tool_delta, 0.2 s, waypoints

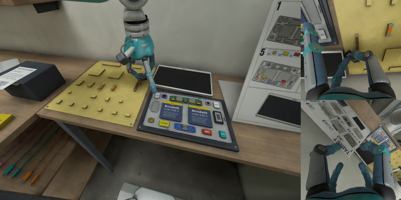R 259 -123 234, 27 96 4, -94 26 23, 60, tips 0 -37 123, 36 0 123, 0 36 123, -36 0 123. L -28 213 325, 3 100 7, -90 6 -43, 11, tips 0 12 124, 91 0 113, 0 -13 124, -87 0 116. Base. Head 13 46. Camera 259, 0 72 70, 100 0 0

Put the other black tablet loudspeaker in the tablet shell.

R500500500500500500499t500500500i500500500m500500500r500500500 L527503499499501517489t500496498i500500500m500508496r500500500 E499499
